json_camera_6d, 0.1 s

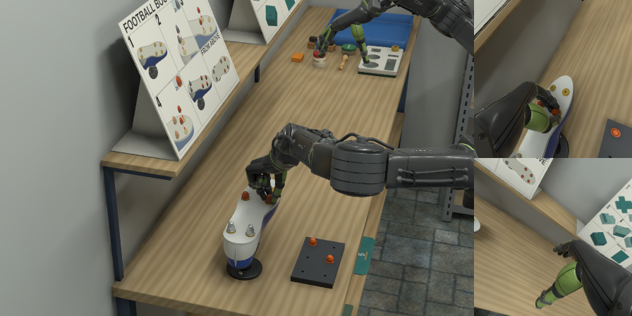R 274 -262 1899, 0 87 49, -92 -19 34, 96, tips 15 -12 123, 21 106 124, 4 106 125, -13 107 122, -28 104 102. L 77 89 1725, 0 87 48, 58 40 -71, 8, tips 16 -35 124, 23 -58 125, 6 -58 125, -10 -41 57, -21 -41 51. Base. Camera 1074, 0 -87 -49
{"right": {"position": [0.274, -0.262, 1.899], "rotation": [-0.393, 0.455, -0.799, -0.920, -0.192, 0.343], "gripper": 0.096, "thumb": [0.015, -0.012, 0.123], "index": [0.021, 0.106, 0.124], "middle": [0.004, 0.106, 0.125], "ring": [-0.013, 0.107, 0.122], "little": [-0.028, 0.104, 0.102]}, "left": {"position": [0.077, 0.089, 1.725], "rotation": [0.817, -0.278, 0.506, 0.577, 0.397, -0.714], "gripper": 0.008, "thumb": [0.016, -0.035, 0.124], "index": [0.023, -0.058, 0.125], "middle": [0.006, -0.058, 0.125], "ring": [-0.010, -0.041, 0.057], "little": [-0.021, -0.041, 0.051]}, "base": [0.000, 0.000, 0.000]}

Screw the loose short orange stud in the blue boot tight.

{"right": {"position": [0.274, -0.262, 1.900], "rotation": [-0.393, 0.455, -0.799, -0.920, -0.191, 0.343], "gripper": 0.096, "thumb": [0.015, -0.012, 0.123], "index": [0.021, 0.106, 0.124], "middle": [0.004, 0.106, 0.125], "ring": [-0.013, 0.107, 0.122], "little": [-0.028, 0.104, 0.102]}, "left": {"position": [0.076, 0.089, 1.725], "rotation": [0.935, -0.172, 0.310, 0.354, 0.462, -0.813], "gripper": 0.000, "thumb": [0.015, -0.047, 0.120], "index": [0.022, -0.054, 0.124], "middle": [0.006, -0.052, 0.122], "ring": [-0.010, -0.043, 0.056], "little": [-0.021, -0.041, 0.051]}, "base": [0.000, 0.000, 0.000]}
